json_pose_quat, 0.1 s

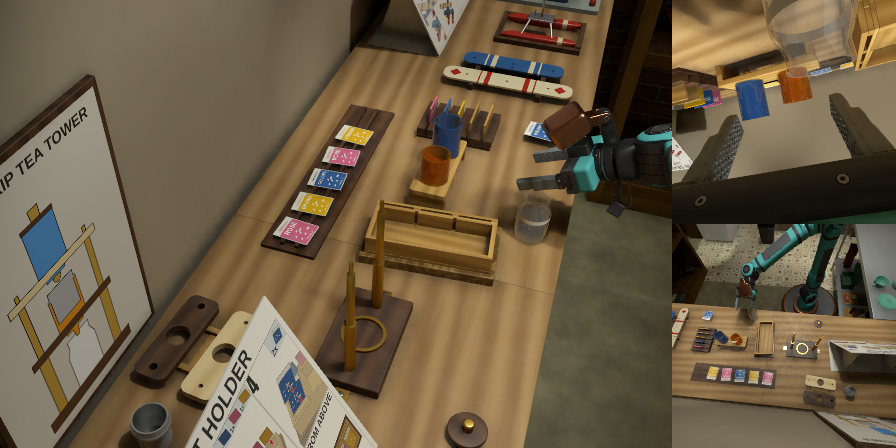R 655 -36 120, 73 50 -47, -57 82 0, 80. Base. Camera -120 723 918, 67 -32 -67, -43 -90 0
{"arm": {"position": [0.655, -0.036, 0.120], "rotation": [0.491, -0.255, 0.819, 0.152], "gripper": 0.080}, "base": [0.000, 0.000, 0.000]}

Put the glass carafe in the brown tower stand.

{"arm": {"position": [0.649, -0.036, 0.120]}}
